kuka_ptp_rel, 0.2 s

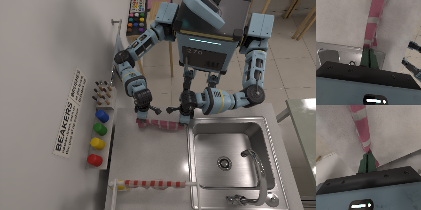R joints 93 34 -73 86 67 -98 -52, 571 -223 1039, 20 -11 -97, 97 19 18, 3. L joints 93 10 -73 82 69 -94 -11, 529 -7 1041, 19 -10 -98, -97 -20 -17, 2. Torso joints 493. Base. Camera 870 84 1975, -39 -24 -89, -34 94 -11

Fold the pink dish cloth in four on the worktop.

R: PTP_REL {A1 -0.53, A2 -2.09, A3 -0.54, A4 -4.19, A5 -1.12, A6 1.79, A7 -1.76}
R: GRIP(3.4)
L: PTP_REL {A1 -0.68, A2 -0.36, A3 -0.40, A4 -3.10, A5 -0.76, A6 1.66, A7 -2.51}
L: GRIP(3.1)
